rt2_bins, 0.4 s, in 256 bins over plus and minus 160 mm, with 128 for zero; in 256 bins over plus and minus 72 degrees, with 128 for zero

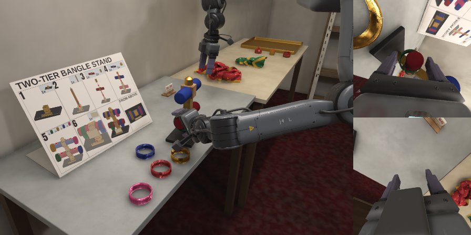R 402 -200 157, 13 2 -99, 50 -87 5, 70. L 433 192 80, 53 -75 -39, 48 -11 87, 75. Base. Camera 285 983 532, 18 -86 -47, -98 -21 1

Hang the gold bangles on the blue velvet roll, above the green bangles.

0 128 128 128 128 128 128 65 110 162 146 133 126 128 52 128 128 128
